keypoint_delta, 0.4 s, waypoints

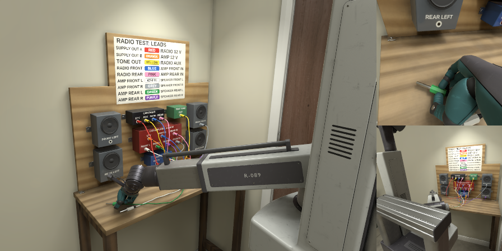R -280 567 902, -47 88 -7, -1 8 100, 0, tips 17 36 105, 19 57 102, 6 33 79, -8 29 72, -16 31 62. Base. Camera 1419, 1 24 97, 100 -2 0

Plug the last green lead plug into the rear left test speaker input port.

R503471497499500500499500500t503515490i503489493m500498494r500499494l500499495 B500500500
